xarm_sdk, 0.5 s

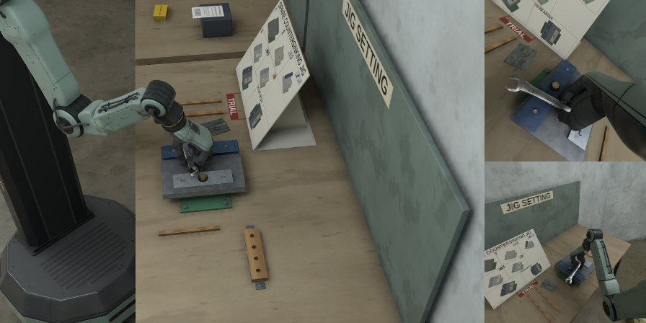R 505 187 71, -19 -19 -96, 53 81 -26, 6, tips 20 46 147, 30 71 149, 8 70 148, -13 49 72. Base. Camera 1446 -551 1223, -50 51 -70, 71 70 0
arm.set_servo_cartesian([504.8, 186.7, 70.5, -164.7, -2.9, 145.8])
arm.set_gripper_position(42)
arm.move_thumb(20.0, 45.8, 146.8)
arm.move_index(30.2, 70.7, 148.8)
arm.move_middle(8.0, 70.4, 148.2)
arm.move_ring(-13.4, 49.2, 72.3)
base.move(0.0, 0.0, 0.0)

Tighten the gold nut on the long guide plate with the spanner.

arm.set_servo_cartesian([504.8, 186.9, 71.1, -164.7, -3.0, 145.8])
arm.set_gripper_position(162)
arm.move_thumb(19.0, 36.6, 148.7)
arm.move_index(30.9, 82.0, 150.3)
arm.move_middle(8.0, 76.7, 149.5)
arm.move_ring(-13.4, 48.2, 79.3)
